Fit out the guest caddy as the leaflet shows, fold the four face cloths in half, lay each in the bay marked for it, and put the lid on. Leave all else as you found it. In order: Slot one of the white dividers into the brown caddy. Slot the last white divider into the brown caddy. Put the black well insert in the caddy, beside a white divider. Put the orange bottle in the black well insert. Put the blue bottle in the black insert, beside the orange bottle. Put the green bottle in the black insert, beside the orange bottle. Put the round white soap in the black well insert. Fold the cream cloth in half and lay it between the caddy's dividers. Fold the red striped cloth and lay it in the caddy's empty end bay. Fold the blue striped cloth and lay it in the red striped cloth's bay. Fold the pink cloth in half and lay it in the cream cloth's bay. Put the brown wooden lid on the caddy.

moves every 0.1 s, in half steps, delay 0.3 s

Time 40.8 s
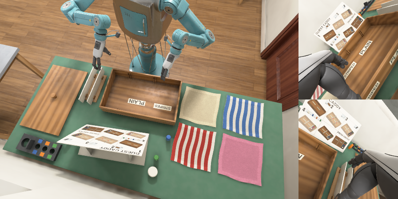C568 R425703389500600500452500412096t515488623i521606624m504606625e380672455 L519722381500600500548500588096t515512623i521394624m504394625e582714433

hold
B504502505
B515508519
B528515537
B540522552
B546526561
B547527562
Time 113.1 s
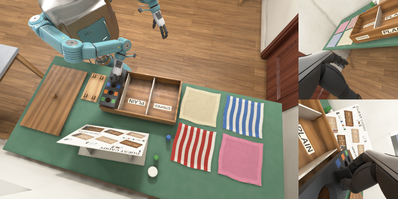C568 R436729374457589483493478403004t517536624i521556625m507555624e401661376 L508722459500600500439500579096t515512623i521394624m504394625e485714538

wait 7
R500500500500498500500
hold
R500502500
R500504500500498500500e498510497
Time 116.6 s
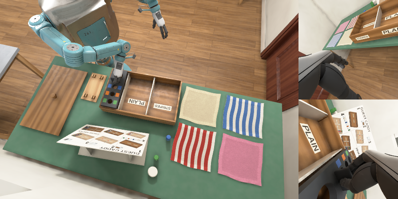C568 R437734374459590483497481402004t517536624i521556625m507555624e399667374 L508722459500600500439500579096t515512623i521394624m504394625e485714538

R498502501
R498502501
R498502501
R497500502t502527488m497487493
R496502500
R497504499i500485494m499488494
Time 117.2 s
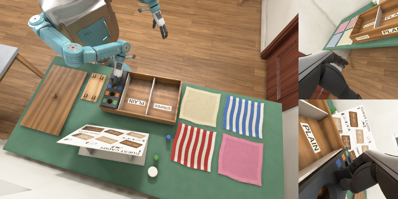C568 R436734374459590483497481402004t517536624i521556625m507555624e399667374 L508722459500600500439500579096t515512623i521394624m504394625e485714538

R500506500i500485493m502492496
R500506500
R501506502t503526488i498486494m500489494
R500506500
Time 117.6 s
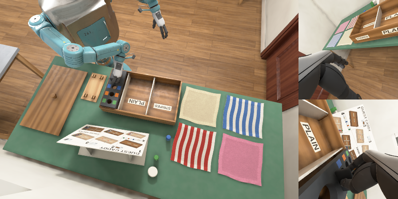C568 R436735374459590483497481402004t515537624i521556625m502555624e399667373 L508722459500600500439500579096t515512623i521394624m504394625e485714538

R500506500
R500506500m502490495
R500508500e500514500
R501508502e496516498
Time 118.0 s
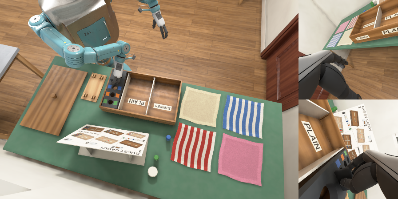C568 R436737374459590483497481402004t516537623i523557625m502556625e399668374 L508722459500600500439500579096t515512623i521394624m504394625e485714538

R500506500
R500506500t502525489m501488494
R500506500
hold
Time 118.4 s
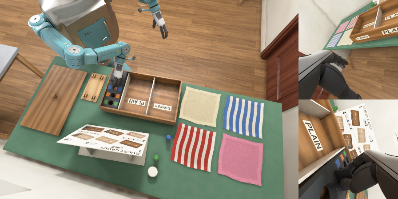C568 R436738374459590484497481402004t516537623i523557625m504556625e399671373 L508722459500600500439500579096t515512623i521394624m504394625e485714538

hold
hold
R500500500
R500504500
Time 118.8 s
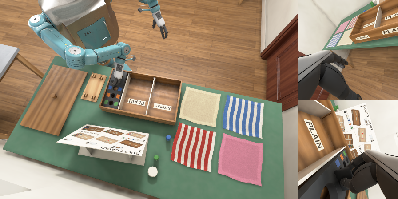C568 R436740374459590483497481402004t516537623i523557625m504556625e399672374 L508722459500600500439500579096t515512623i521394624m504394625e485714538

R500508500
R500510500
R501508497
R501508497e497514499
R500508500
R500510500
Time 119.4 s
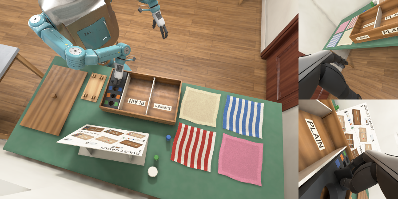C568 R436741374459590483497481402004t516537623i523557625m504556625e399673374 L508722459500600500439500579096t515512623i521394624m504394625e485714538

R500510500
R500508500
R500508500
R500508500e497514499
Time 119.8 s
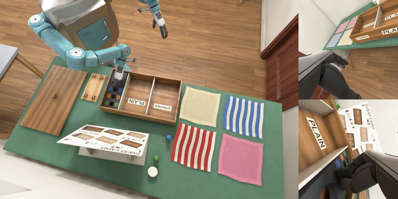C568 R436743374459590484497481402004t516537623i523557625m504556625e399675374 L508722459500600500439500579096t515512623i521394624m504394625e485714538

R500508500i497485493m501487493
R500510500
R502510499
R500508500i499484493
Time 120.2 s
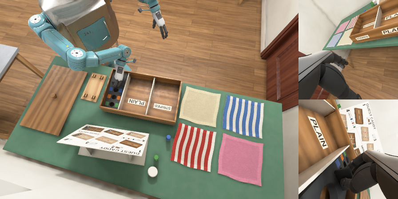C568 R436745374459590483497480402004t516537623i523557625m504556625e399677374 L508722459500600500439500579096t515512623i521394624m504394625e485714538

R500508500
R500510500
R500510500e498516501
R500508500
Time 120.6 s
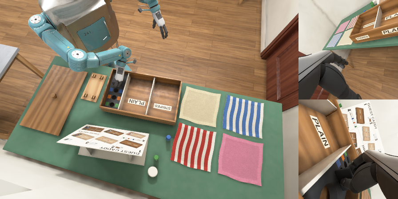C568 R436747374459590483497481402004t516537623i521557625m503556625e399679374 L508722459500600500439500579096t515512623i521394624m504394625e485714538

R500508500
R500508500
R500510500
R500510500
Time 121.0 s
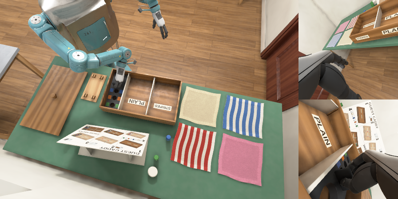C568 R436749374459590483497481402004t516537623i521557625m503556625e399681374 L508722459500600500439500579096t515512623i521394624m504394625e485714538

R500510500e498514501
R500508500e496516500
R500506500
R500506500
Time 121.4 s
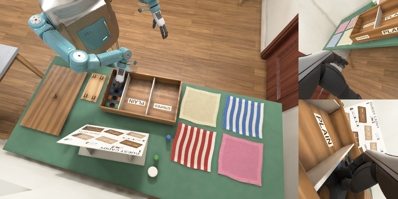C568 R436751374459590483497481402004t516537623i521557625m503556625e399683375 L508722459500600500439500579096t515512623i521394624m504394625e485714538

hold
R500500500500500500500t501525489
hold
hold
